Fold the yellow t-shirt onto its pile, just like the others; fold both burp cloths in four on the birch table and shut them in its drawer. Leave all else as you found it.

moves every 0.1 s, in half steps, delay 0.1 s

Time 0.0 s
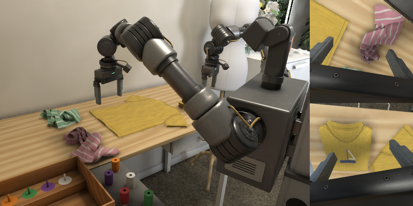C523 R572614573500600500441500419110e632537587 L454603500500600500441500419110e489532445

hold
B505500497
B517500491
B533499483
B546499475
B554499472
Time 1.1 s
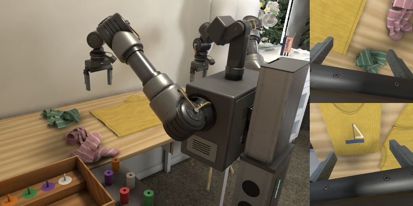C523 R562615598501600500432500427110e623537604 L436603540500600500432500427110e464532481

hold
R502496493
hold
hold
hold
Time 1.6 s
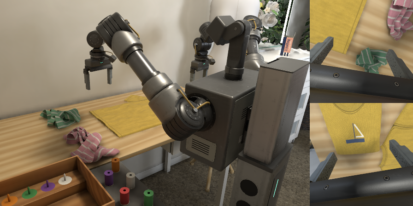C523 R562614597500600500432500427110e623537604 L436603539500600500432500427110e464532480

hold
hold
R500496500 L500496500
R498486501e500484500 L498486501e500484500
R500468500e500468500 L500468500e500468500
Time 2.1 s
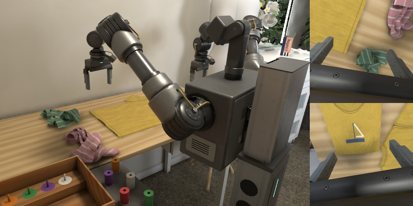C523 R562613597500600500432500427110e623537604 L436602539500600500432500427110e464531480

R502450499e500454500 L502450499e500454500
R502440499e500448497 L502440499e505448503
R500442500e500446497 L500442500e507448502
R500450500e499450498 L500448500e503450500
R499454498e500454500 L500452500e500454500
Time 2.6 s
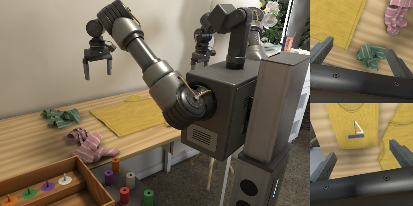C523 R562601597500600500432500427110e623525603 L436589539500600500432500427110e465519481

R499454498e500454500 L500454500e499454498
R500454500e500454500 L499456498e500454500
R502456499e500456500 L499456498e500454500
R500456500e500456500 L500456500e500456500
R500462500e500458503 L501462502e494458499
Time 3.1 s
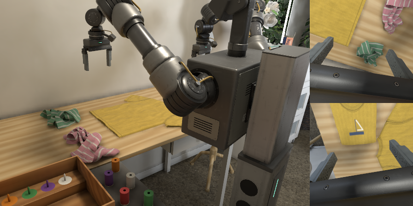C523 R562590597500600500432500427110e623514603 L436578539500600500432500427110e465508480

R500476500e498468504 L500476500e490468498
hold
hold
hold
hold
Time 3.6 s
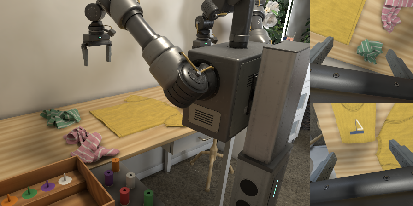C523 R562587597500600500432500427110e623510604 L436575539500600500432500427110e464505480

hold
R498500494500488500500e498490494 L505502496501514502500
R493502488501476502497e496482488 L508506494501528502497
R491504482501468502500e493482488 L511510491501538502500
R489506480501466502500 L514510489501538502496
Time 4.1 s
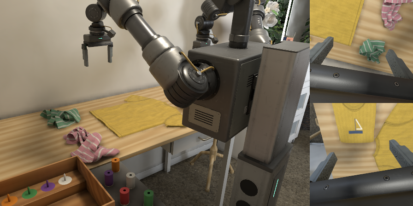C523 R561587595500600501441500419110e622507602 L437577538499600501422500438107e463503478

R489506480503466500496 L515512490504538502500
R488508479503466500497 L515514490503540503500
R487508477501466502500 L516516487503540503500
R487510477501466502497 L517516486501540502495
R486510476501464502500 L519518485501540502500
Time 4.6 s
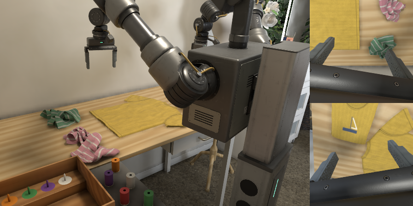C523 R558589590499600502466501406101e619507602 L441580535498600503406499466101e460502471

R486512473503462500500 L520520487503542503500
R485514471503464500500e475490497 L520522487503540503500
R483516470503464500495e472492497 L520522487501540504495
R483516470503464500500e472494497 L519524485501540504500
R483518470503462500497e469498499 L520526484501542504497
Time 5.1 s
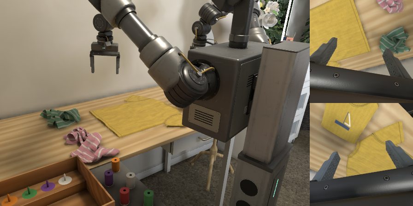C523 R555593583498600504496504400096e612505602 L446585532496600505400496499096e457501466

R483518470503462500500e466498499 L522528485501542504500
R482520468502462499497e462498500 L522530485501542504497
R482522468502460499500e460500498 L520532484501542504500
R482522468503460500497e460500498 L520532484501542504497e483512488
R484526467503460500500e458502498 L523534484499544506500e483516491
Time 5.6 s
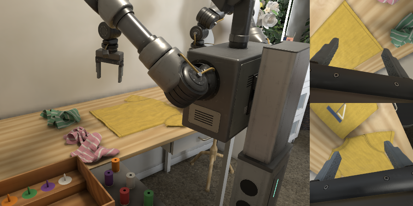C523 R551598576497600505528506404087e603505601 L451593528494600508406492534087e455502463

R484526467503462500496 L522534485499544506496e486514496
R484528467503460500500 L522536485499544506500e490508498
R485528468503460500497 L520536487499542506497e492508499
R486530470504460499500 L520538487499542506500e487514500
R485532468504460499497e441492478 L520540487499544506497e478528502
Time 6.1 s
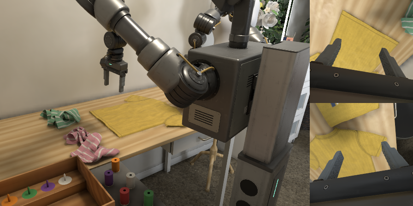C523 R547605569495600507558508419080e591506600 L456601525492599510425488565080e452505462

R482534468503460497500e435444432 L520540487499544506500e478530502
R483534470503460497496e425404381 L517542486499544506496e484524505
R485534471504460499500e414398348 L517540486499544506500
R487532472504462499497e413432362 L517540486498542507497
R488534476503462497500e421476407 L517542489499542508500
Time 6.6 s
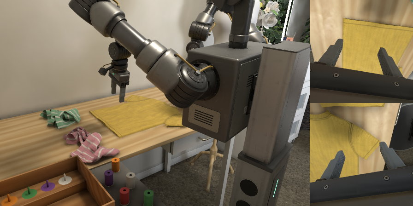C523 R543613561495599509581509443070e572490575 L460611522491599512454485587070e448511464

R490538478502462496497e433508451 L515542493499542508497
R491540479502460496500e439524475 L513544494498542507500
R491540476503460497497e441528481 L512542493498542507497
R491538476504460499500e443530484 L511542491499542508500e480540511
R490536478504462499497e448532483 L511540491499542508497e478546510
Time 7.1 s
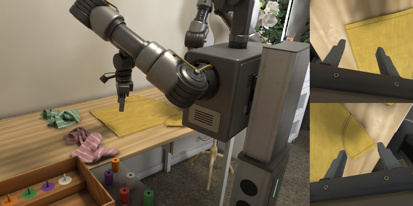C523 R541623556494599510596508472064e557494566 L463621520489598514488485598064e446516467

R489536480504462499500e451532483 L511542494499542508500
R489536480503462500500e452534485 L509540495498542507500
R493536482506462501500e457542501 L511540494496542508500
R493536482504462499495e464548516 L508536494498540510495
R495536484506464498500e468554528 L509536495498540510500e489536512
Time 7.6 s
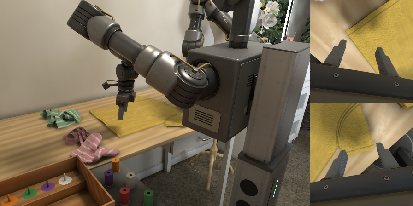C523 R539631551492599511600508504056e546503565 L466631519488598516523487596056e444524471

R494534487504464499500e471554528 L507534497499540508500e482546507
R494532487506464498500e473556530 L506534498498540510500e485544507
R496530488505464496497e476556527 L503532497498538510497e492532509
R496530488505466496500e477556526 L506530498498538510500
R498528491506468498500e479556525 L506528498496538508500
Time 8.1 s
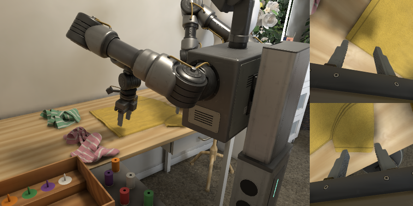C523 R538639548491599512594505533053e540517571 L467639518486597518553492584053e441533473

R498526491506468498500e482556525 L503526497498538510500
R498524491505466496497e486552521 L502524499498538510497
R497520493505466496500e487544513 L503520497498538510500
R498518494504470499500e488538510 L502516499496534508500e496524501
R499510496503482500500e492526506 L502510499497522505500
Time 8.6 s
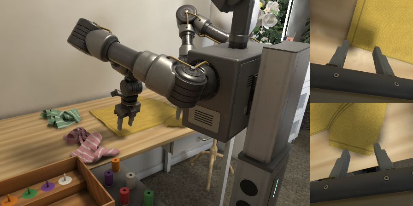C523 R537645546490599514582501557050e536528576 L468645518485597520577499563050e441538475

R500504497502492499500
hold
R500500500500500500500
hold
R500502500 L500502500
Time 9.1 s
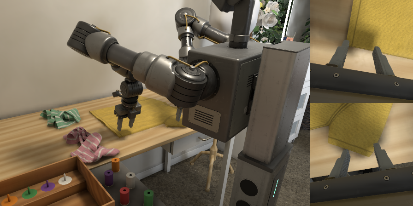C523 R537645546489598514580500560050e536530576 L468645518485597520580500560050e440539475

R500504500 L500504500
R500510500 L500510500
R498516501e498526510 L501516502
R497522500e497538515 L501522502
R497524500e497542515 L503524503
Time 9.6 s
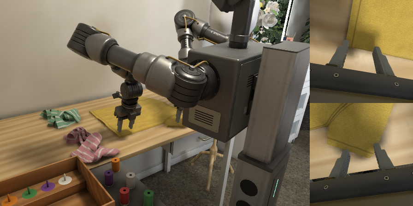C523 R536648546489598514580500560050e535534578 L468648518485597520580500560050e440542476

R497524500e497538515 L503524503
R497522500 L501522502
R499520498 L500518500
R500514500 L500514500e493524498
R500508500 Le493522495
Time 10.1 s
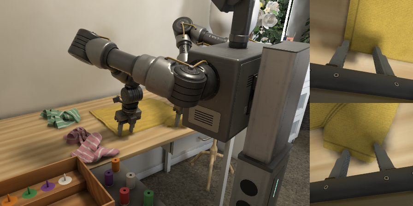C523 R536653546489598514580500560050e534542580 L468653518485597520580500560050e440547477

hold
L500502500
hold
R500502500
R500502500500500500492 L500502500500500500492
L501502502
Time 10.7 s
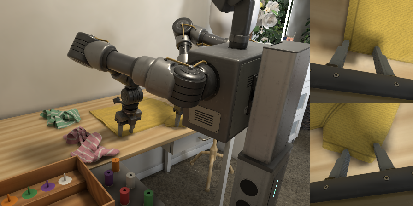C523 R536653546489598514580500560050e534542580 L468653518484597520580500560050e439548476

R500504500500500500490 L504504502500500500490
R500504500500500500493 L505504503500500500494
R500504500500500500490 L505504503500500500490
L505504503
R500502500500500500493 L504504502500500500493
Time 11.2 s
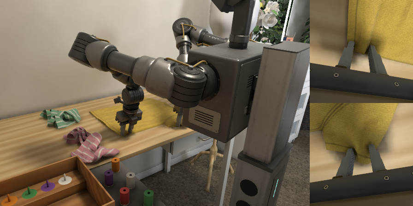C523 R536653546489598514580500560031e534542580 L469653519484597520580500560030e440548478

L505504503
R500504500500500500493 L505504503500500500494
L505504503
R501504502500500500494 L505504503500500500493
L505504503
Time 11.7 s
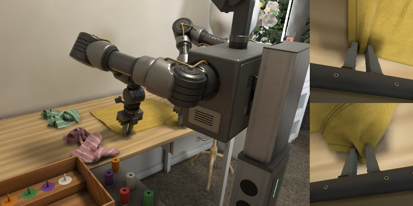C523 R536653546489598514580501560012e534542580 L470653520484597521580500560012e440548479

R501504502500500500496 L504504505500500500496
L504504505
L504504505
L507504505
L507504505
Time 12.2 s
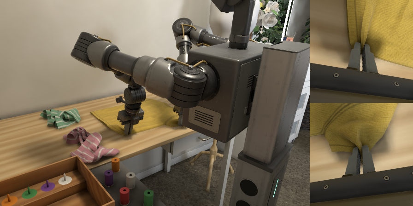C523 R536653546489598514580501560007e534542580 L471653520484596521580501561007e441548480

hold
hold
R498504501500500497495
hold
R498504501500500500500
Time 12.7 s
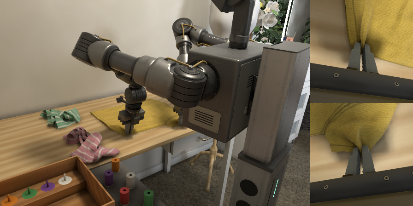C523 R536653546490598514580500560004e534542580 L471653521484596521580501561007e442548481

hold
R501504502
hold
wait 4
Le488522489
Le483538483
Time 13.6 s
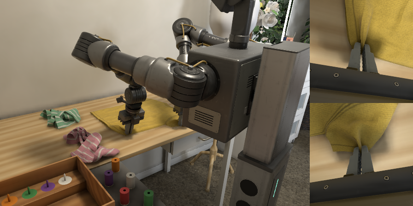C523 R536653546489598514580501560004e534542580 L471653521484596521580501560007e441549480

R500500503 L501502502499500498500e482544481
R498494504499500498500 L498500501e486522483
R495486507 L498496504497500497500
R495478509497500497500 L497490505497500497500
R493470511497500497500 L497486505495500497500
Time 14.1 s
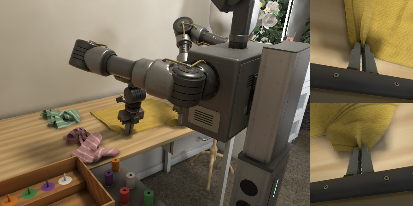C523 R535651547490599513580500560004e536539581 L471653521486597519580500560006e439553477

R490466513495500497500 L495486504493500495500
R487464516 L494484505493500495500
R485460520495500497500 L492482509493500495500
R485458522495500497500 L490480510492500493500
R480454526493500495500 L490480510491500495500
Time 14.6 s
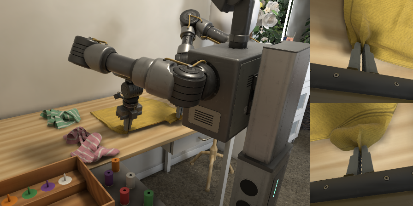C523 R532642551493599509580500560004e545530588 L469649523490599514580500560006e439550476

R477456529493500495500 L489478512489500493500
R473454534493500495500 L488478514489500493500
R472456538493500495500e545464518 L485478517491500492500
R470458542493500495500 L485480517491500492500
R467462545493500495500 L484482518489500493500
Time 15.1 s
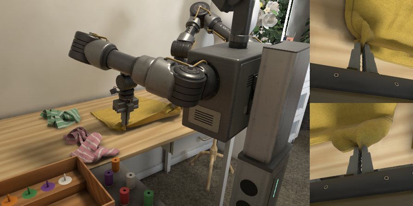C523 R526631559497600504580500560004e557522593 L466643526496600506580500560006e440546477

R462466548493500495500 L482484519488500492500
R460472553493500495500 L482486522488500492500
R461480554493500495500 L480488523488500492500
R458488554493500495500 L480492523488500492500
R458496554493500495500 L479496522488500492500
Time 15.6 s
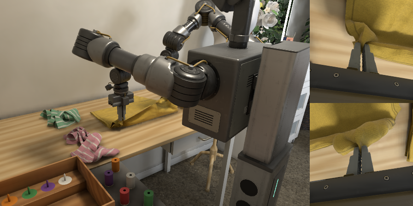C523 R516625571502600498580500560004e562520596 L462640531503600496580500560006e443544481

R460504555493500495500e492532512 L479500522488500492500e525494534
R461510554493500495500 L479502522488500492500e527498537
R461518554493500495500 L480504523488500492500e528504539
R463524550493500495500e473540498 L482508519488500492500e528514539
R464530544493500495500e471554503 L483510517488500492500
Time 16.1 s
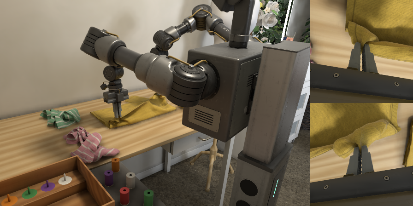C523 R507628584506599491580500560004e557528597 L457641537511598486580500560006e449545490

R467534542493500495500e470550498 L483512517489500493500
R470538539493500495500e467548493 L485514517489500493500
R475540536495500497500e468548492 L488516514491500495500
R478540530495500497500e467552491 L489516512491500495500
R481540528496500495500e467554488 L490516510491500495500
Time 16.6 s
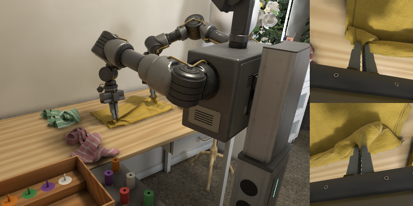C523 R500637593510598486580500560004e550540596 L454644540517596478580500560006e457551500

R483538524496500495500e468552485 L492516509492500493500
R485536520497500497500e474548487 L493516508493500495500
R487534516496500498500 L492512506493500495500
R490530513496500498500 L495512504495500497500
R493526511497500497500 L498510504495500497500
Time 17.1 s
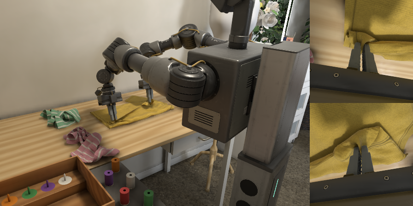C523 R496645597513597482580501560004e543551593 L452648542521594472580500560006e466558507

R495522509 L498508501
R495518504499500498500 L503506500497500497500
R498508504 L502504499499500498500
hold
hold
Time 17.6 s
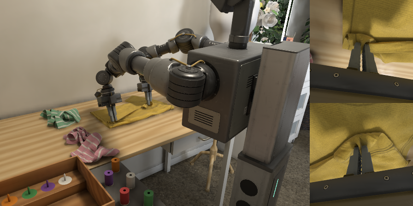C523 R495649598514597481580500560004e541555590 L452649542523593471580499561006e469561510

R500500500
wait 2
R503492497499500498500 L499496498
R507484492497500497500 L501492494497500500500e508504504
R510476487495500497500 L501488492
R512472486495500497500 L505488491496502498500
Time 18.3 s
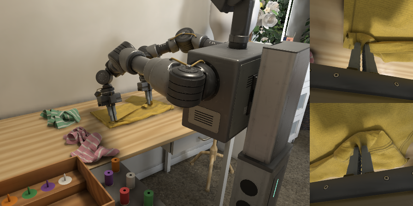C523 R496646597516597479580500560004e541553590 L452648542523592470580500561006e469561510

R515468483493500495500 L506486488e489480493
R515464480492500493500 L509484485496500498500e487470490
R517464476491500492500 L509484483496500498500
R518464475491500492500 L512486480
R522468472491500492500 L512486480497500497500
